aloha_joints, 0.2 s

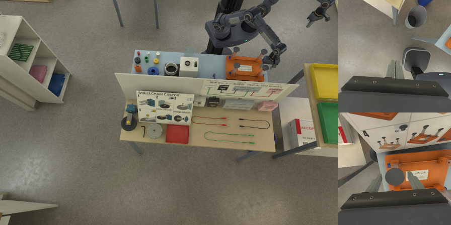R joints -36 54 -25 59 1 76 44, 573 -18 172, 1 0 -100, -42 -91 0, 72. L joints 28 4 3 89 -19 78 -23, 368 447 257, 0 0 -100, 0 -100 0, 2. Torso joints 479. Base. Camera 1195 -1042 1570, -34 11 -93, 33 95 -1
[0.494, 0.076, 0.060, 1.551, -0.327, 1.369, -0.397, 0.02, -0.628, 0.947, -0.436, 1.034, 0.015, 1.319, 0.774, 0.66, 0.479, 0.000, 0.000, 0.000]

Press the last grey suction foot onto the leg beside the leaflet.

[0.494, 0.075, 0.060, 1.552, -0.327, 1.369, -0.397, 0.06, -0.639, 0.897, -0.441, 1.030, 0.004, 1.373, 0.769, 0.66, 0.479, 0.000, 0.000, 0.001]
